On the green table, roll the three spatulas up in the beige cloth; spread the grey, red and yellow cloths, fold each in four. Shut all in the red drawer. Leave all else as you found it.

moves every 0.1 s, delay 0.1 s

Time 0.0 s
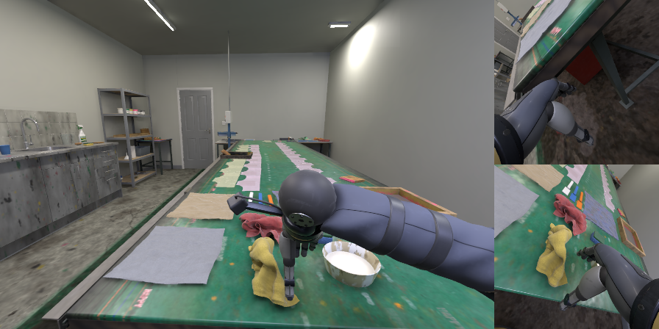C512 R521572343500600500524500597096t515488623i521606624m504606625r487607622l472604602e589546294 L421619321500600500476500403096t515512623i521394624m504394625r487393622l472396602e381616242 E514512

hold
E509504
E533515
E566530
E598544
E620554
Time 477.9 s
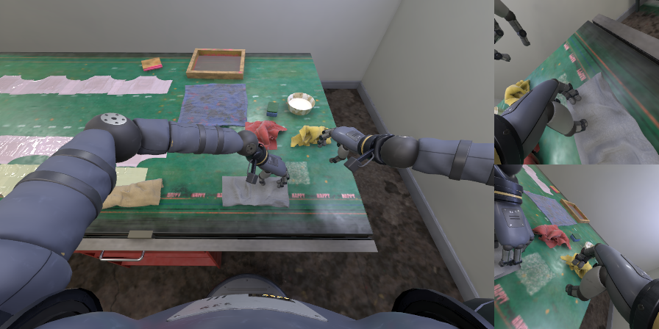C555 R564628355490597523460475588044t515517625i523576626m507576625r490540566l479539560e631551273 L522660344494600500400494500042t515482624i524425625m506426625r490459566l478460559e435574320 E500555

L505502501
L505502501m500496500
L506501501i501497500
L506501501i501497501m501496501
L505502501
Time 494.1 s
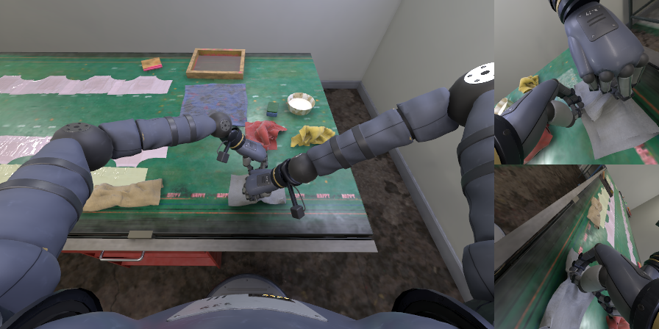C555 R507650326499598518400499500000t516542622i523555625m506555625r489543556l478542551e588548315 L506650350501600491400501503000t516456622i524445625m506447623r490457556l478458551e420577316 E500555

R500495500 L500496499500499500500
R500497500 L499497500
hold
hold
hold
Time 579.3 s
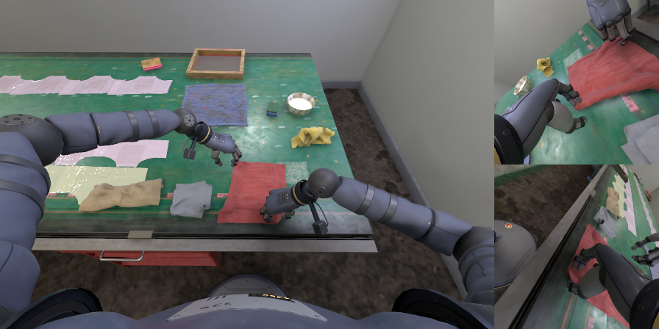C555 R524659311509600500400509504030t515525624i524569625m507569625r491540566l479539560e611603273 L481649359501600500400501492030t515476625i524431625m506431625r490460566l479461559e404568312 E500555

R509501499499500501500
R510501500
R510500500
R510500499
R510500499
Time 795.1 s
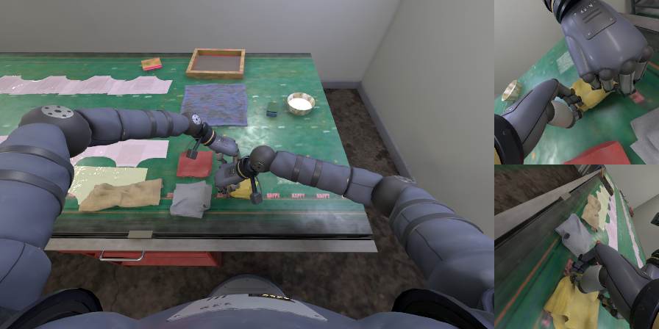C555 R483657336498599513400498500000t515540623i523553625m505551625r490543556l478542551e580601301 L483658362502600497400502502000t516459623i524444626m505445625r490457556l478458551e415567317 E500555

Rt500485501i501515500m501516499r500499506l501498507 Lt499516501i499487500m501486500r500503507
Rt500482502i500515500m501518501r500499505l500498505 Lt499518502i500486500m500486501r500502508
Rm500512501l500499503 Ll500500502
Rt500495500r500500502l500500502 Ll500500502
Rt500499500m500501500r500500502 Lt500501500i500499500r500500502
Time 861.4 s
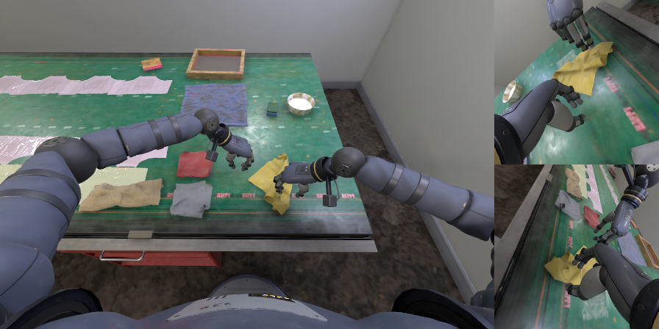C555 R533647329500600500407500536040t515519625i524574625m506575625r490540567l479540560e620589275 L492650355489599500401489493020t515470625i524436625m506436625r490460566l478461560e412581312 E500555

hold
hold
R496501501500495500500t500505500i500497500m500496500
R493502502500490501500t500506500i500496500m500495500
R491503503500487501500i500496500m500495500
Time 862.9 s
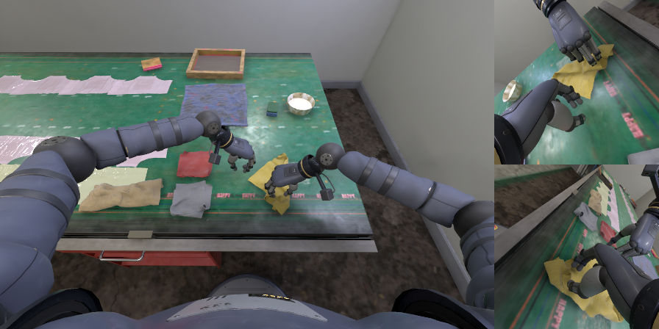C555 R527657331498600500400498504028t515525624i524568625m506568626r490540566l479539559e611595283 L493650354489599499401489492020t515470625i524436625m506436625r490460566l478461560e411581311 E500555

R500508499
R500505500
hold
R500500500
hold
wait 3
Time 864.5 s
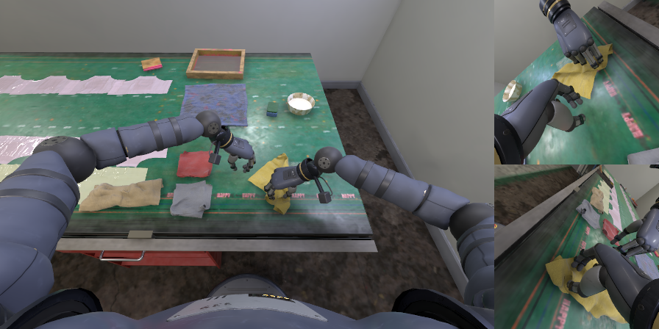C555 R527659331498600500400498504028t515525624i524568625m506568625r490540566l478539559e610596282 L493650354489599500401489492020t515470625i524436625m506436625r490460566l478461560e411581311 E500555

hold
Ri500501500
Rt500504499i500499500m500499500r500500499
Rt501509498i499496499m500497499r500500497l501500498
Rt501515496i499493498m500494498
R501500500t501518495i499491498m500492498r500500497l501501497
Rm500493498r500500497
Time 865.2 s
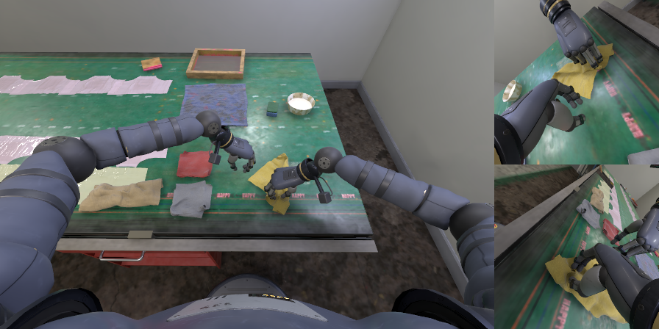C555 R527660331498600500400498504013t516536621i523563624m506565623r490540563l479539558e610596282 L493650354489599499401489492020t515470625i524436625m506436625r490460566l478461560e411581311 E500555

R502501499t501509498i500495499m500494499r500500497l500500498
R502501499i500495499m500495499r500500497l500500498
Rt501506498r500500497l500500498
R501500500t500505498i499494499m499495499l500501498
Rt500504499i499496499m499497499r500501498l500501498
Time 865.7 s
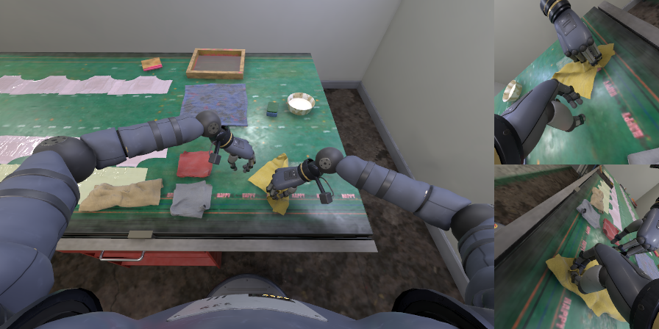C555 R528660331498600500400498504000t517544620i523559623m506559623r491540559l479540554e611596282 L493650354489599499401489492020t515470625i524436625m506436625r490460566l478461560e411581311 E500555

Rt499501500i500497500m500498500l500501498
Rt499499501i500498500r499501498l500501498
Rt499498501m500499501r499501499
R501501500t500506498i499495499m500496499r499502500
R501502500t501512496i499493498m500494498r500502500
Ri499493498
Rt501512495i499492497m499494497r500501499
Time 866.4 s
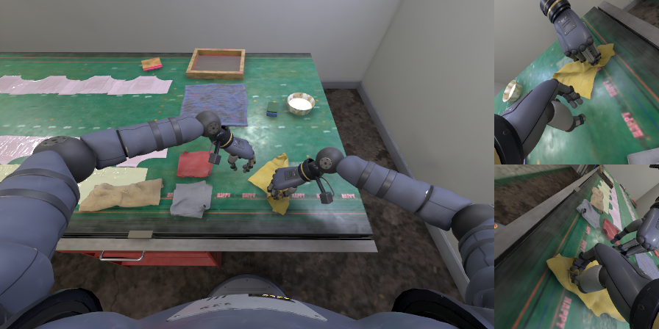C555 R528660331498600500400498504000t516543621i523557624m506557623r490543557l478541551e611596282 L493650354489599500401489492020t515470625i524436625m506436625r490460566l478461560e411581311 E500555

Rt501512495m499493497
hold
hold
hold
hold
hold
R502502500
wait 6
R501499500
hold
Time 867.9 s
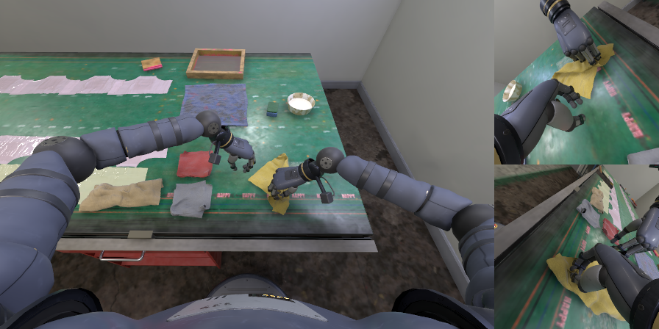C555 R528660331498600500400498504000t517544621i523557624m506556623r490543556l478541551e611596282 L493650354489599500401489492020t515470625i524436625m506436625r490460566l478461560e411581311 E500555

R501497500
R501495499
R500493499
R500493500i499491497
R501493501
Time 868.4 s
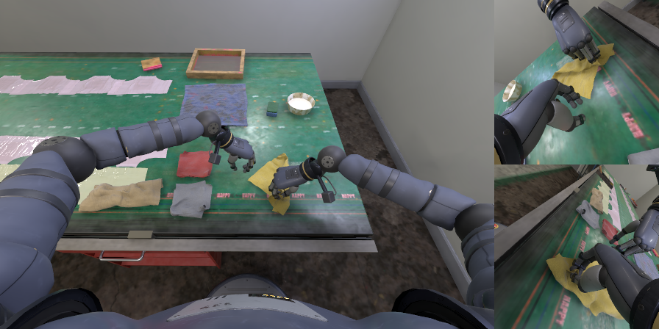C555 R529658331498600500400498504000t517544621i523557624m506555623r490543556l478541551e612595281 L493650354489599499401489492020t515470625i524436625m506436625r490460566l478461560e411581311 E500555

R501494500t500512495
R500494500t500513495m500495498
R500494500
R501494500
R501494500i498491497m500494498
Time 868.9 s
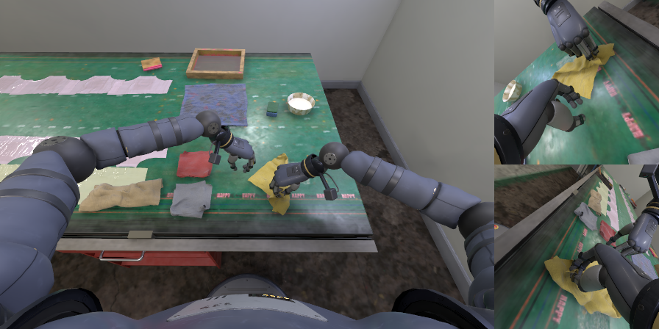C555 R529654331498600500400498504000t517544622i524557625m506555623r490543556l478541551e613594282 L493650354489599499401489492020t515470625i524436625m506436625r490460566l478461560e411581311 E500555

R501494500
R501494499t500513494m500494497
R501495499t500514494i498490497m500494497
R500496500
hold
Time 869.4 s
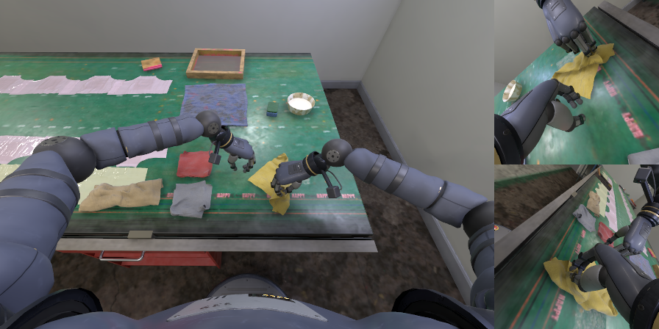C555 R529651331498600500400498504000t517543622i524556625m506554624r490543556l478541551e614592281 L493650354489599499401489492020t515470625i524436625m506436625r490460566l478461560e411581311 E500555

Rt500515494i497490496m499493497
R500500500
hold
hold
R501498500 L503500499500502499500
R503496499500501500500 L507500497500504499500
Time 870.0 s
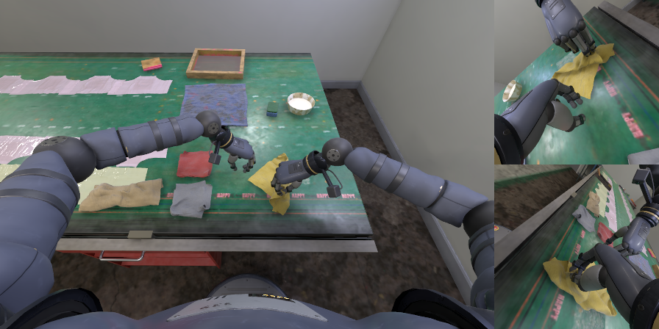C555 R529650331498600500400498504000t517543623i523556625m506554624r490543556l478541551e614592282 L493650354489599500401489492020t515470625i524436625m506436625r490460566l478461560e411581311 E500555

R505494499500503501500 L511501496500506500500
R506494499500504501500 L513502496500508500500
R507494498500504501500 L512504496499508500500
R507494498500503501500 L510504496499506500500
R507495498500503501500 L507505497500504500500
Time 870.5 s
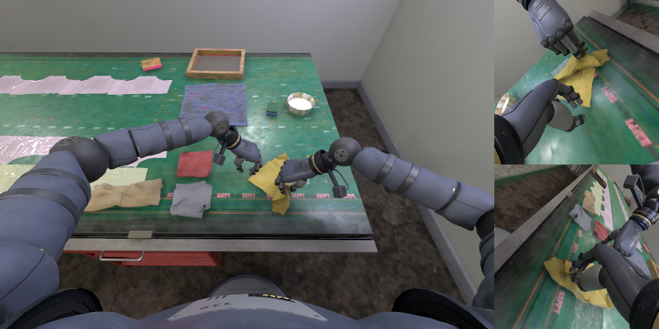C555 R532647330496600500401496510000t517543623i523556625m506554624r490543556l478541551e616590279 L499651352489599500401489505020t515470625i524436625m506436625r490460566l478461560e416582313 E500555

R508496498500504501500 L506505497500503499500
R508496498500504502500 L503506498
R509496498500504502500 L502507499
R509497498500504501500 L502509500
R509498498500503501500 L501511500
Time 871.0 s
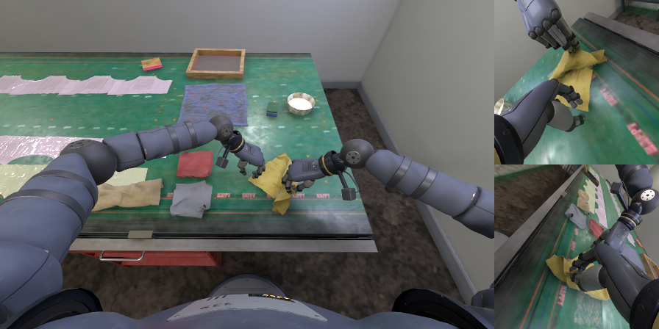C555 R537645329494600501402494517000t517543623i523556625m506554624r490543556l478541551e621588275 L502655351490600500401490509020t515470625i524436625m506436625r490460566l478461560e419585313 E500555

R508498498500503502500 L500510499
R506499498 L500508499
R503500498501501501500 L500504500
R501500500
R500500500500500500500
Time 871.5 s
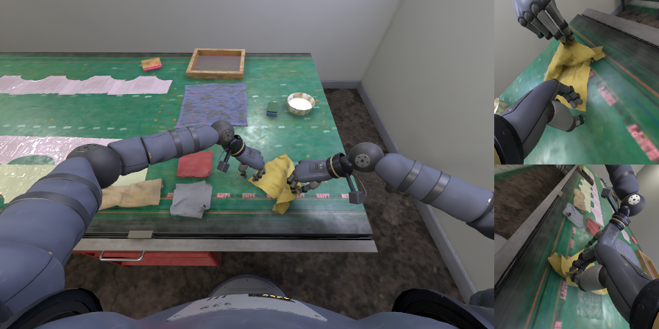C555 R540645328491600502403491521000t517543623i523556625m506554624r490543556l478541551e624586271 L502659350490600500401490509020t515470625i524436625m506436625r490460566l478461560e421587312 E500555

hold
hold
L499501500
L499502500
L500502500
L500502500
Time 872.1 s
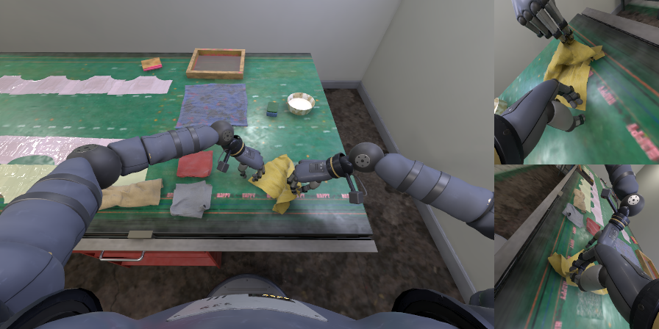C555 R540645328492600502403491521000t517543623i523556625m506554624r490543556l478541551e624586271 L502660351490600500401490508020t515470625i524436625m506436625r490460566l478461560e421587312 E500555

L500502500
hold
hold
hold
L499502500i499499501
Li499498501
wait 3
L498502502i500497500
L496502504
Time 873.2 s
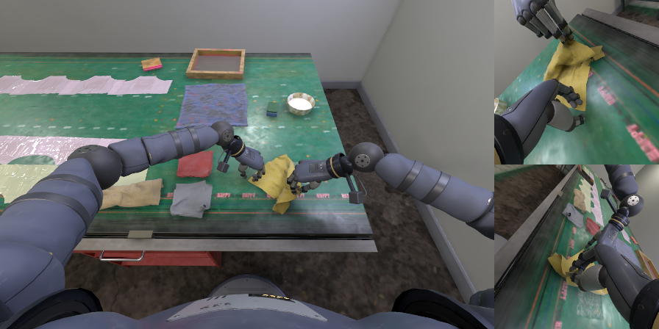C555 R540644329492600502403491521000t517543623i523556625m506554624r490543556l478541551e624586271 L502660351491600500401491509019t515470625i523437625m506436625r490460566l478461560e421588312 E500555

L493502506501499501500
L492502507
R500500501 L491502508i500501500
L491502507500499501500
L490502507500498501500i500503500
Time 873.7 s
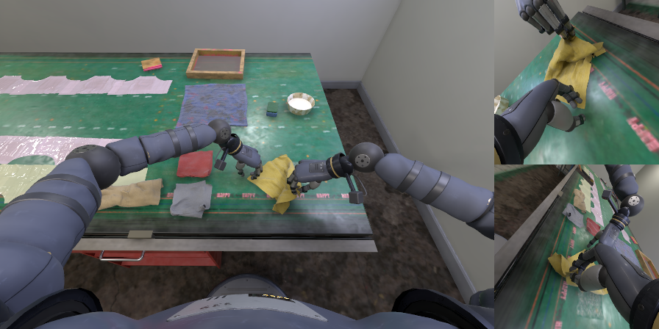C555 R540644329491600502403491521000t517543623i523556625m506554624r490543556l478541551e624586271 L499659353490600501401490508021t515470625i524432626m506436625r490460566l478461560e420587312 E500555

L490503507i499504500
L490502507
L490502508501499501500i499506499
L490502508
L491502507500499501500i499505499
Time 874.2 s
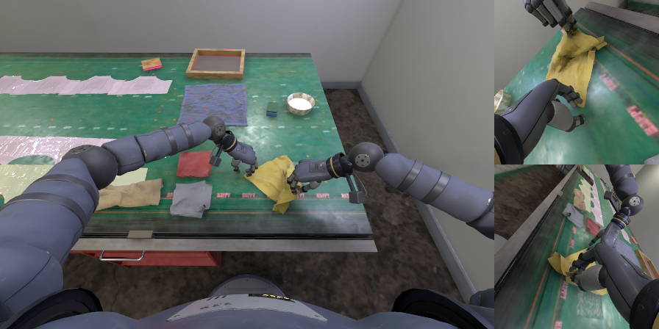C555 R540644329491600502403491521000t517543623i523556625m506554624r490543556l478541551e624586271 L495659357490600501401490506021t515470625i524434626m506436625r490460566l478461560e419587312 E500555

L491501507500498501500i499504499
L491501507
L491501507i500502499
L492501506500499500500
L493501506i500500499
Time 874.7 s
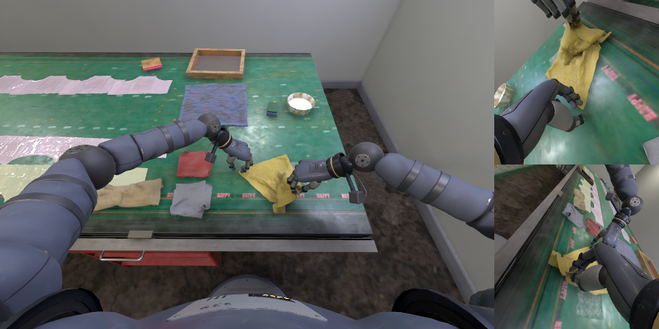C555 R540644329491600502403491521000t517543623i523556625m506554624r490543556l478541551e624586271 L491660360489599500401489504018t515470625i523438625m506436625r490460566l478461560e418587311 E500555

L493501506500499500500i500499500
L492501506i500499500
L492501506501499501500
L493501506i500500501
L495501505500499500500
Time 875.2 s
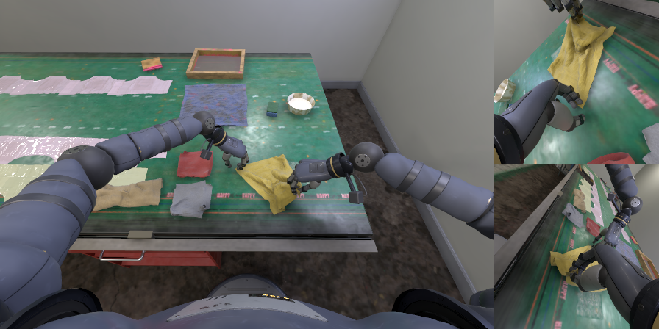C555 R540644329491600502403491521000t517543623i523556625m506554624r490543556l478541551e624586271 L487660363489599501401489502019t515470625i524436625m506436625r490460566l478461560e417587311 E500555

L497502503
hold
Li499501499
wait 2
R502500501500501500500 Li499502500
R505500503
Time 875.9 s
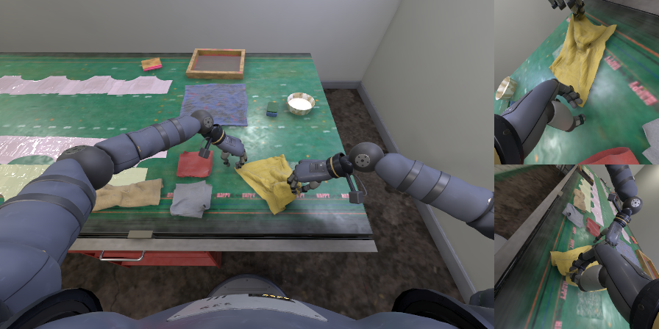C555 R540644329491600502403491521000t517543623i523556625m506554624r490543556l478541551e624586271 L486660364490599500401490501020t515470625i524435625m506436625r490460566l478461560e417587311 E500555

R508500504500502500500
R510501505500503500500
R510502505500503500500
R509502505500503500500
R509502505
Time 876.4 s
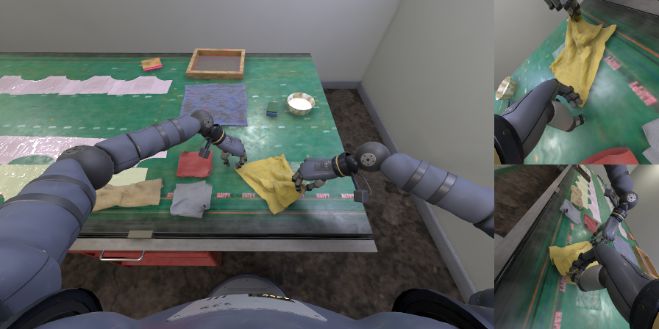C555 R545645331491600502404491525000t517543623i523556625m506554624r490543556l478541551e625584269 L486660364490599500401490501020t515470625i523435626m506436625r490460566l478461560e417587311 E500555

R509502505500502500500
R508503505
R508503505500502500500
R508504505500502499500 Li500502499
R508506505
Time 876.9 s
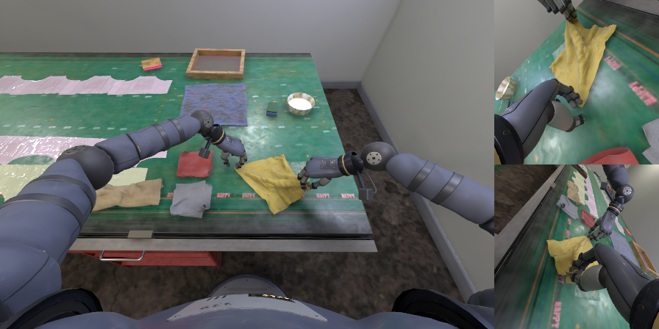C555 R549646333491600503405491529000t517543623i523556625m506554624r490543556l478541551e626584268 L486660364490599500401490501020t515470625i523435626m506436625r490460566l478461560e417587311 E500555

R508508504500501500500
R507508504500502500500
R506508504
R505508504500501500500
R505508503500502500500
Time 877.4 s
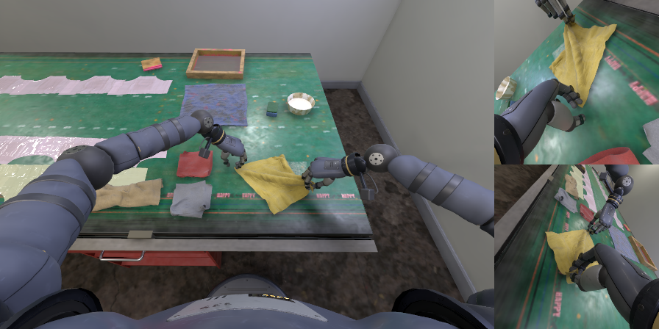C555 R554650335492600503405492531000t517543623i523556625m506554624r490543556l478541551e626584267 L486660365490599500401490501020t515470625i524436625m506436625r490460566l478461560e417587311 E500555

R504509502499502499500 L499502500
R503510502499501498500
R502510502500501498500
R502509502500502498500 Li499502501
R501506501
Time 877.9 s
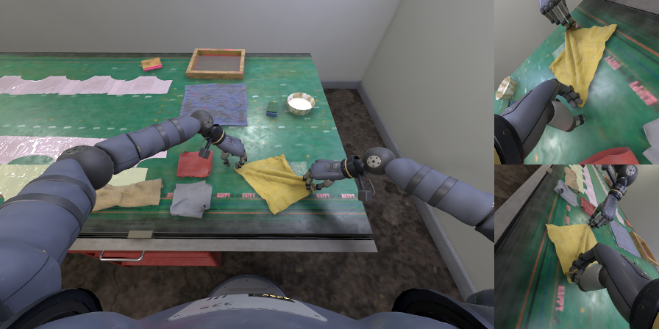C555 R556656336494600502406494534000t517543623i523556625m506554624r490543556l478541551e625586267 L486660364490599500401490501020t515470625i524436625m506436625r490460566l478461560e417587311 E500555

R501503501
hold
hold
L499502501i500501499
R499500501499500499500
R499500501499500498500t500507497i499495498m500498499r500499501l500499501
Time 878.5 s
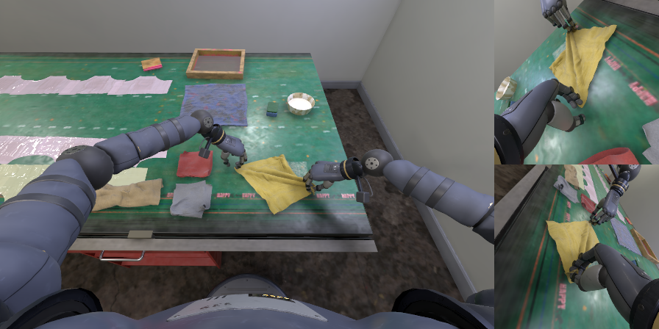C555 R557657337495600502406495535000t517543623i523556625m506554624r490543556l478541551e624587268 L486659364490599500401490501019t515470625i523436626m506436625r490460566l478461560e417587311 E500555

R500500500499500497500t499492501i500505500m500508501r500499504l501499503
R500500499498500496500t498482502i500512500m500515501r500496507l501498507
R500500500498500496500t498480502i500513500m500515501r500498508l500499505
R499500501499500496500t499487501m500508501r500499505
R499499501499500496500t500495500i500503500r500500502l500500502e499496506 L499502500
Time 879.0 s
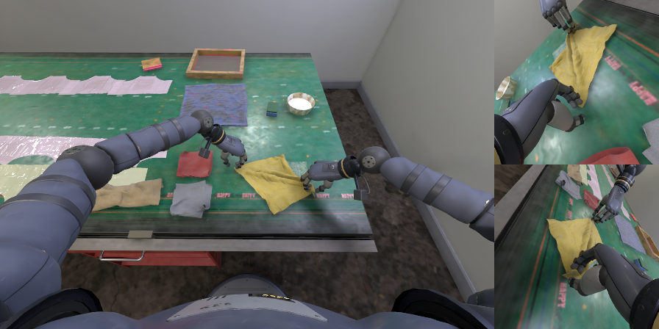C555 R557657337501600499406501535023t515529624i523566625m506567625r490540563l479539557e624587269 L486660364490599500401490501020t515470625i524436625m506436625r490460566l478461560e417587311 E500555

R499500500498500496500r500500501
R500500500498500496500
R500500500498500496500l501500501
R500500501499500496500
R499500500499500496500
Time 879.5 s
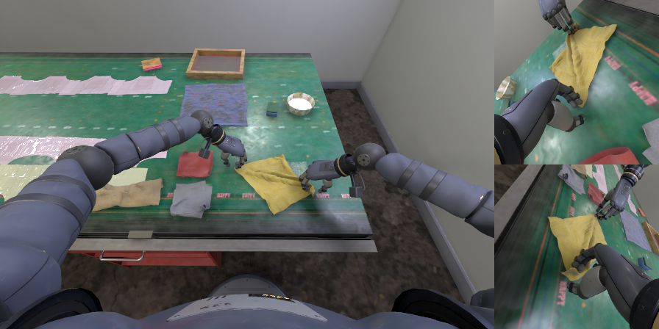C555 R557657337509599496407510535031t515524624i523569625m506569626r490540566l479539559e623586273 L486660364490599500401490501020t515470625i524436625m506436625r490460566l478461560e417587311 E500555

R499500500498500497500
R499500500499500498500
hold
hold
R501502500
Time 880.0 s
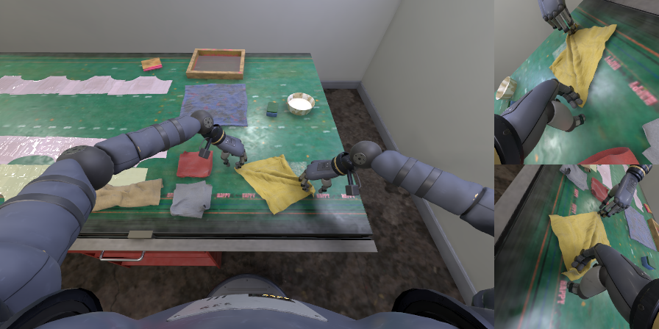C555 R557657336513599495407514535031t515524624i523569625m506569626r490540566l479539559e622586274 L486660364490599500401490501020t515470625i524436625m506436625r490460566l478461560e417587311 E500555

R502504500
R503504499
R504503499
R505502499 Li500501500
R505501498
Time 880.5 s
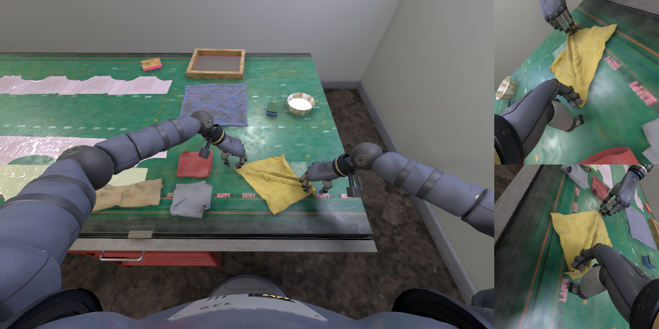C555 R558659336513599495407514535031t515524624i523569625m506569626r490540566l479539559e622586273 L486660364490599500401490501020t515470625i524436625m506436625r490460566l478461560e417587311 E500555

R506501498
R506500498
R507500498
R507500497
R507500497
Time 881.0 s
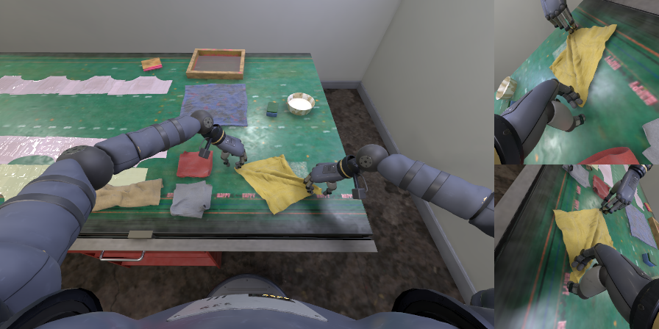C555 R562659335513599495407514535031t515524624i523569625m506569626r490540566l479539559e624585271 L486660364490599500401490501020t515470625i524436625m506436625r490460566l478461560e417587311 E500555

R508500498
R508500498
R508500497m501500499
R509500496
R510500496 Li500502500
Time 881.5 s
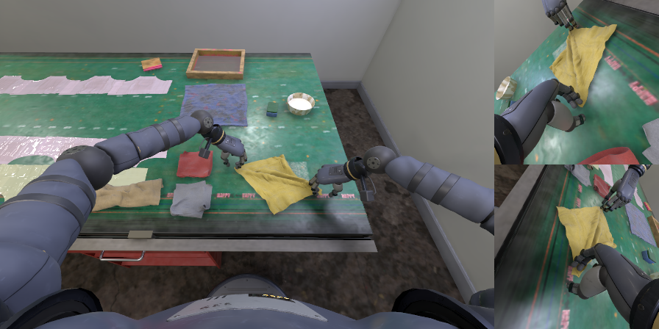C555 R566659333513599495407514535031t515524624i523569625m506569625r490540566l479539559e626583268 L486660364490599500401490501020t515470625i524436625m506436625r490460566l478461560e417587311 E500555

R509500496 Li500502499
R510500497
R511500496
R511500496
R509500496
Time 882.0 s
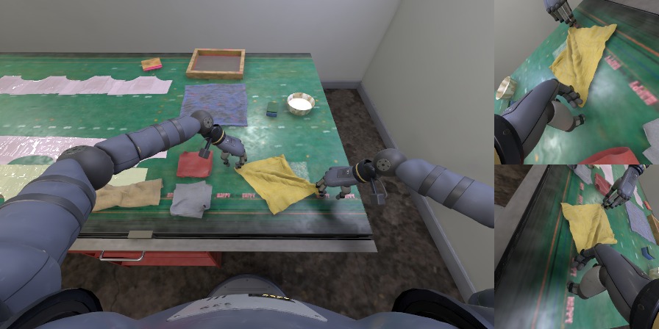C555 R573659330513599495407514535031t515524624i523569625m507569625r490540566l479539559e629580264 L486660364490599500401490501020t515470625i524436625m506436625r490460566l478461560e417587311 E500555

R507500497 L499502500
R503500499
Li499502500
R500500501
hold
R500498500t500504500i500496500m499497500
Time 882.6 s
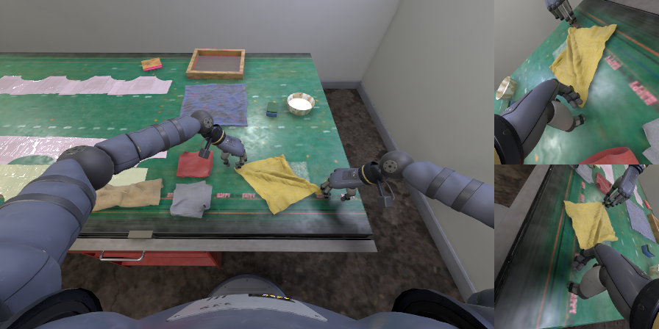C555 R575659330513599495407514535031t515524624i523569625m507569625r490540566l479539559e629579263 L486660364490599500401490501019t515470625i524436625m506436625r490460566l478461560e417587311 E500555

R500491500500499500500t500505500m499496500
R499483501i500496500m500496501
R498481502i500499500m500500501
R498482503500501501500t501508498i500496499m500497499r500500498l500500499
R494485509500503501500t500502500i500499500m500498500r500501500l500500501
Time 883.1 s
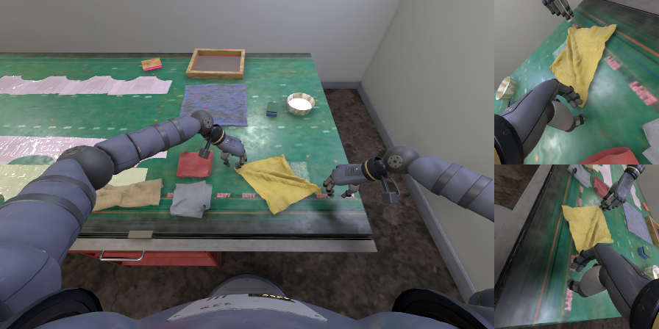C555 R575653330513599495407514534022t515528624i523565625m506566626r490540566l479539559e630577263 L486660364490599500401490501019t515470625i524436625m506436625r490460566l478461560e417587311 E500555

R490488517500504501500t500506498i500497499m500496498r500500499l500500499
R486491524500506501500t500499500i500501500m500499500r500500501l500500501
R483493529500508501500t500497501i500501501m500501501 Li500501501
R480494533501508501500m500502501
R478495534501509501500e484509527 Li500501500
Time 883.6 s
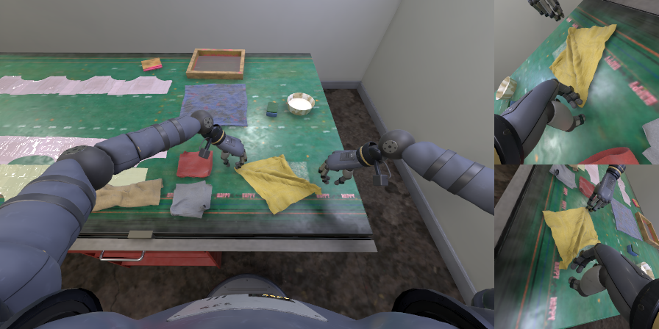C555 R569646340510599494410512543016t515532623i523563625m506563625r490540566l479539559e627579269 L486660364490599500401490501019t515470625i524436625m506436625r490460566l478461560e417587311 E500555

R477496533501509500500
R478497532501508500500
R478499528500508500500 L499502500
R479501525500508500500
R478502522501507500500 Li500500499
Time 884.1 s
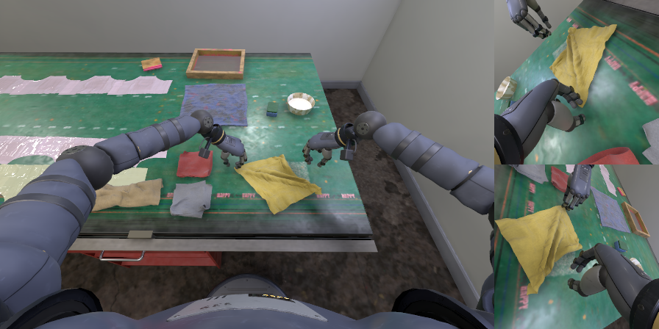C555 R557644357509599493418511557020t515530624i523564626m506564625r490540566l479539560e617584283 L486660364490599500401490501019t515470625i524436626m506436625r490460566l478461560e417587311 E500555

R477503521501507500500
R476505521501507500500
R476507519500507500500
R480506515500506500500 Li500501501
R485505511501504500500
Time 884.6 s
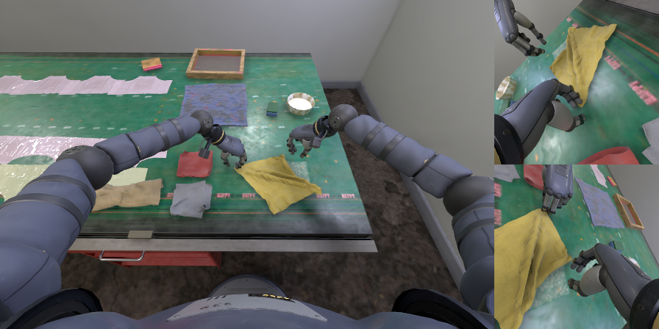C555 R545647369508599492427511567020t515530624i523564626m506564625r490540566l479539560e606589294 L486660364490599500401490501020t515470625i524435625m506436625r490460566l478461560e417587311 E500555

R492503506501502500500 L500502500
Li499501500
hold
hold
L499493501500499501500
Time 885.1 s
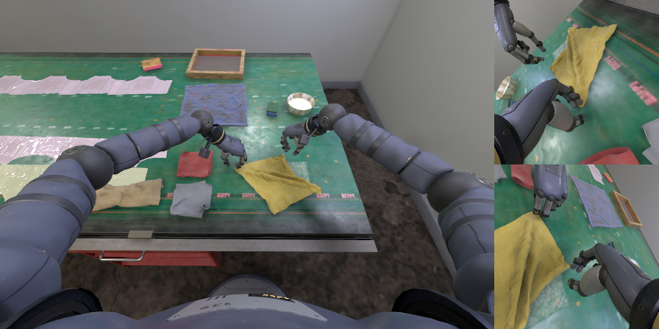C555 R541648372507599493430510570020t515530624i523564626m506564625r490540566l479539560e602590296 L486660365490599500401490501019t515470625i523436626m506436625r490460566l478461560e417587311 E500555

L499484501500498501500
R499500500 L501479499500496500500
L502481495500493500500i501499500
R499500499500501500500 L506485490500490501500
R498501499500503500500 L509489484500488500500
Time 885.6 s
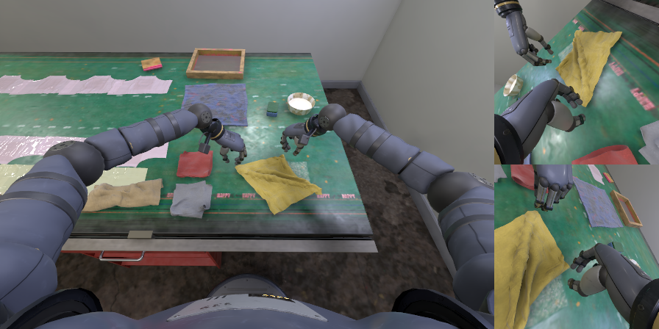C555 R541648372507599493430510570020t515530624i523564626m506564625r490540566l479539560e602590296 L486652364489599500401489494019t515470625i523436626m506436625r490460566l478461560e413583311 E500555

R497502500500503500500 L512491477500486500500
R497502500500503500500 L515492472500484500500e487492497
R497502499500504500500 L517494469500482500500
R497502499500503500500 L518496467499481500500
R497502499500502500500 L518497468499481500500
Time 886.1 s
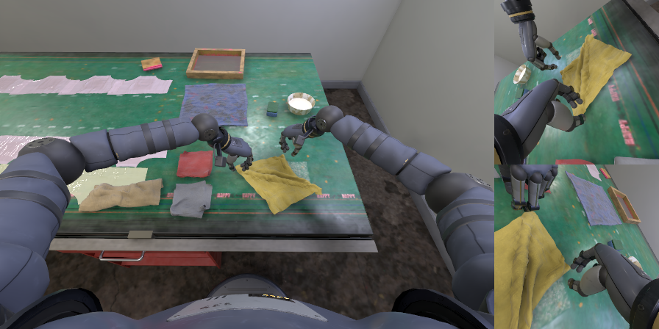C555 R539649372507599492434510575020t515530624i523564626m506564625r490540566l479539560e601591296 L494647349489599497408488463020t515470625i524435626m506436625r490460566l478461560e406580309 E500555

R497502500500502500500 L518498470500482500500
R497502500 L517499473500483499500
R498503500 L516501476500483499500
R498503500 L516503477500484500500
R498503500 L517505478500484500500
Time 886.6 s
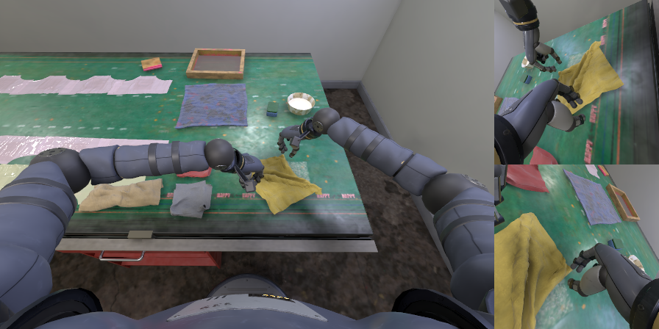C555 R538650372507599492436510576020t515530624i523564626m506564625r490540566l479539560e600592296 L502646334492599493423489437020t515470625i524435626m506436625r490460566l478461560e409586308 E500555

R498503500 L518506478499484500500
R498503499 L517508478499485500500
R497503499 L517510478500485500500e524518497
R497504500 L517511479500485501500
R499503500 L515510483500487501500
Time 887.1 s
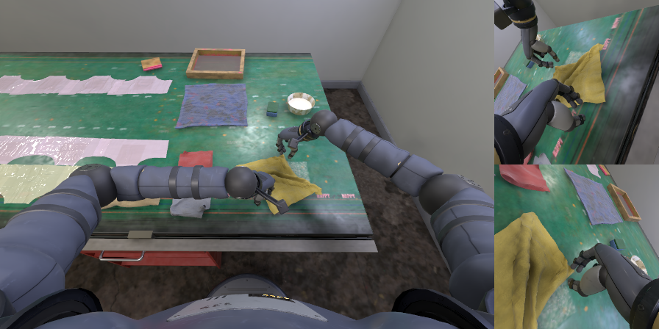C555 R536652372506599492436510576020t515530624i523564626m506564625r490540566l479539560e599593296 L513651321494599490447489416020t515470625i524435626m506436625r490460566l478461560e423599305 E500555

R500502500 L511508488500490500500
L506504493
hold
R499500500 L499500500500500500500
hold
